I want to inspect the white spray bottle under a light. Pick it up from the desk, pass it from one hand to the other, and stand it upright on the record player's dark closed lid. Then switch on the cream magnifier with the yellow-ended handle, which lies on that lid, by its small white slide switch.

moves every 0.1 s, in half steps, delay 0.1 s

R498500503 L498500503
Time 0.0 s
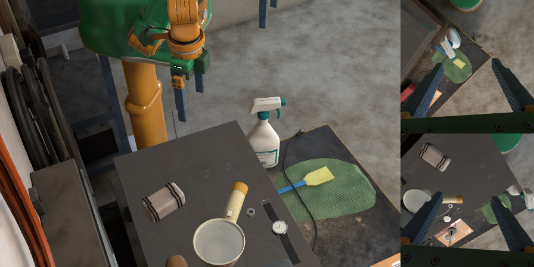C549 R490685434500600500537500593080e484638483 L535685508499600500538500592080e517644552

L498508503498494503500
L495520504492486509500
L493530503489478514500e527496536
L492536502487472518500e535500539
R500498504 L493540503485470519500e538506541
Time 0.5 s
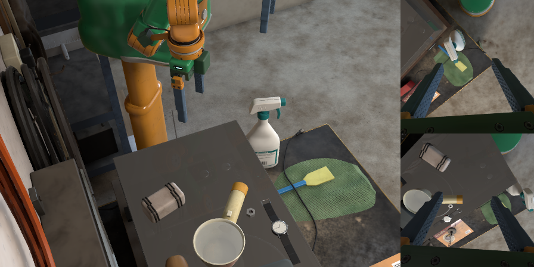C549 R489685434500600500537500593080e484638483 L535690508492600494526508596080e520643557

L494540501485470519500e534506540
L491540499485470519500
L491538499485470519500
L493538500487470518500
L496538500487470518500
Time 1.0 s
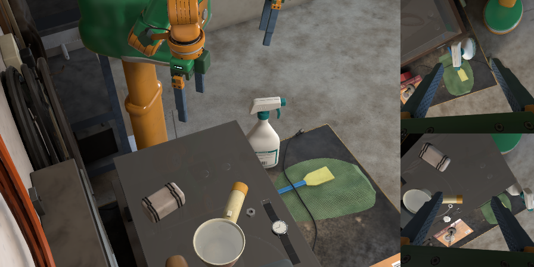C549 R489685434500600500537500593080e484638483 L533701507478595477496523597080e528644568

L496536500485470519500
L496536500485470519500
L494538501485470519500e527524536
L497538501487472518500
L497538501487472518500
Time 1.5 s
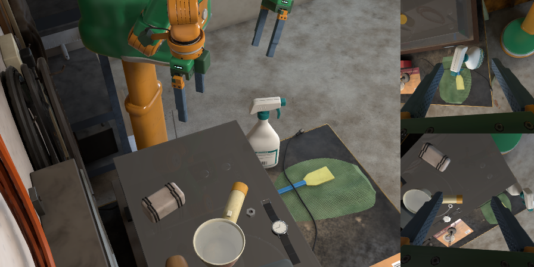C549 R490685434500600500538500593080e484638483 L532712506471586458464531588080e534648578

L496536500488470519500
L496536500487470520500
L497536501485470519500
L499536502487470518500
L500538500487470518500
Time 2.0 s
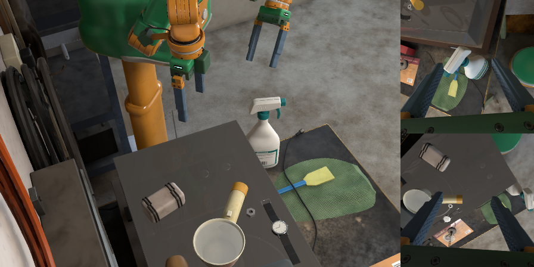C549 R489685434500600500538500593080e484638483 L531722505471574439435532569080e539655586

L498536499487470518500
L498536499487470518500
L500538500488470519500
L500538500488470519500
L499536502487470518500
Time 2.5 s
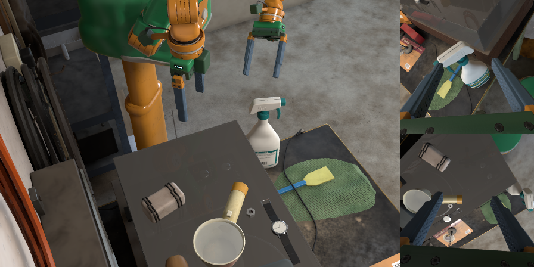C549 R490685434500600500538500593080e484638483 L532732504478561423414525544080e544666592

L499536502487470518461
L499538502485472519500
L502538501485472519500
L501538503488470519500
L501538503488470519500e481586523
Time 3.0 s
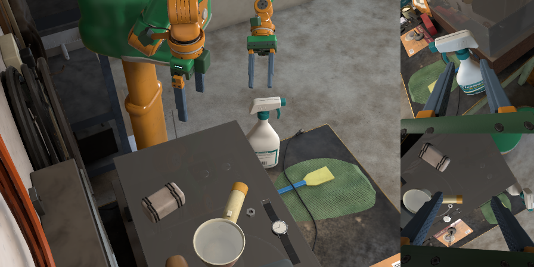C549 R490685434500600500538500593080e484638483 L532742504492547412402512516041e546686599

L499534502489472517500e474582522
L500530504490476515500e472566518
L500520504494484510500e482540510
L498510503e492518502
Le498504499
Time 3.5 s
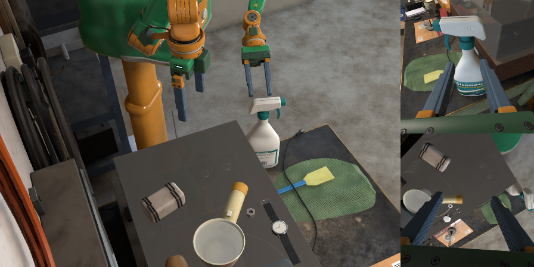C549 R489685434500600500537500593080e484638483 L533750504505539408400500494041e540704604

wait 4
L496500502
hold
hold
L498500499
L499508476500498500500
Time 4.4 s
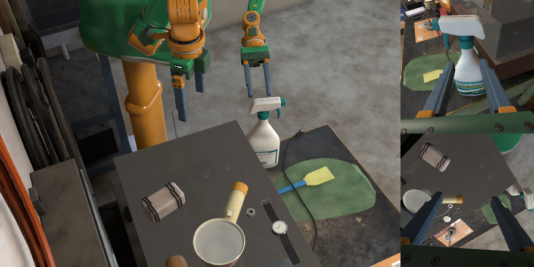C549 R490685434500600500538500593080e484638483 L532750504505539408400500494041e540705604

L500518451500496500500
L501526434500496500500
L502526430500496500500
L500522441500496500500
L500516455500496500500
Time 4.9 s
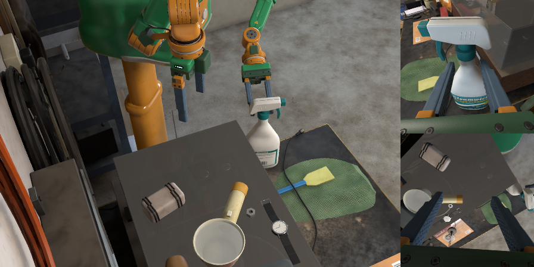C549 R490685434500600500538500593080e484638483 L533755489508539408400500491041e543710590

L499508478
hold
hold
L499500502500500500494
hold
